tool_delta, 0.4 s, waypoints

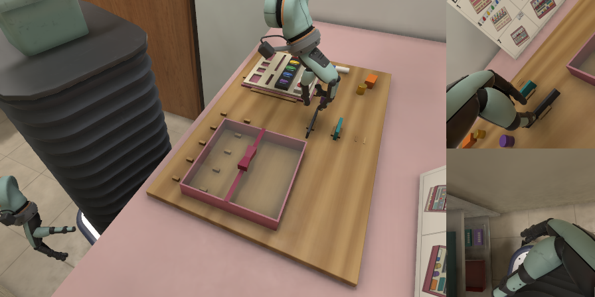R -427 704 312, 88 47 -3, -44 80 -41, 81, tips 13 -10 103, 18 89 104, 3 90 105. L 185 382 474, -1 100 -2, -85 0 53, 8, tips 13 -25 105, 13 -54 105, 5 -37 63. Base. Camera 1255, -2 74 67, 100 2 0

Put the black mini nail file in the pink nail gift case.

R500500500500500500500t500500500i500500500m500500500 L506494507500498489499t500500500i500500500m500500500 B500500500
